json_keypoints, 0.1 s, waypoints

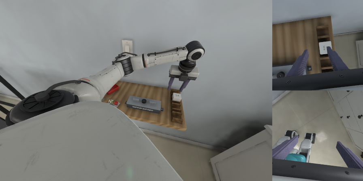R 295 -229 229, 0 0 -100, 0 -100 0, 128. L 582 294 118, 19 17 -97, 66 -76 -1, 62. Base. Head 55 40. Camera 119 69 482, 44 63 -64, 82 -58 0
{"right": {"points": [294.8, -228.6, 349.3, 295.0, -154.6, 229.3, 294.9, -302.6, 229.4]}, "left": {"points": [559.1, 273.1, 234.3, 608.5, 263.2, 117.9, 555.0, 324.8, 118.6]}, "base": [0.0, 0.0, 0.000], "head": [0.954, 0.698]}

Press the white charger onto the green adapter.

{"right": {"points": [294.2, -228.6, 349.1, 294.3, -154.6, 229.1, 294.2, -302.6, 229.1]}, "left": {"points": [582.3, 255.2, 214.9, 632.3, 243.9, 99.0, 579.9, 306.4, 99.0]}, "base": [-0.1, 0.0, 0.000], "head": [0.953, 0.698]}
